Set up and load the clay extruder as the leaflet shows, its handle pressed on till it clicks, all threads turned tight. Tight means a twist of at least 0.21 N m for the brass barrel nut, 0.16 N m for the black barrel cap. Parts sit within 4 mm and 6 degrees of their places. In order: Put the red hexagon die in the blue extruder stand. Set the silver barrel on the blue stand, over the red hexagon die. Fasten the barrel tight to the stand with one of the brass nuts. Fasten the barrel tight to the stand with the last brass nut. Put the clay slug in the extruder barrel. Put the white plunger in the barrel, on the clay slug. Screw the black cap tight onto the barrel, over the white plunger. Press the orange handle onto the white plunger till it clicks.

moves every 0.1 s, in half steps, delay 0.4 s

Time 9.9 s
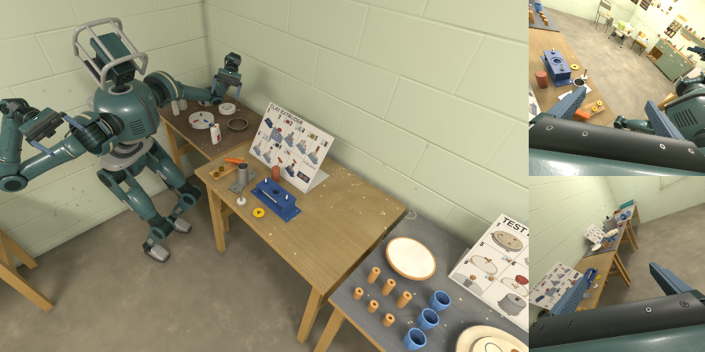C544 R346644435586530458452520415110e267694442 L458669558486544411404473502100e432707632

L583586569527460500500
L584584568526458499500
L586584566524458498500
L585584563522460497500
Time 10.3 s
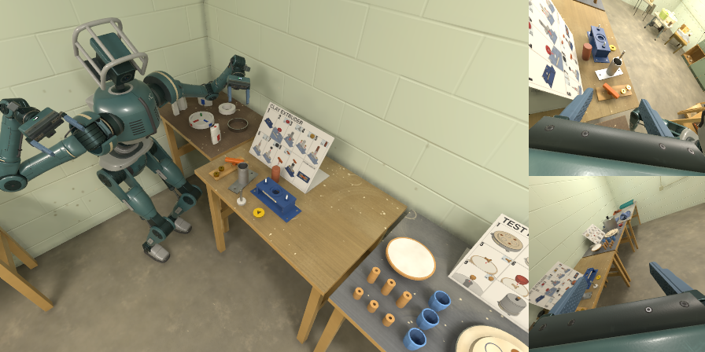C544 R346644435586530458452520415110e267694442 L474686574507563422408474471081e424705641

L589584558521464496500
L589584551516466495500e507512488
L589582544515468494500e517516478
L589580534512470494500e524518468
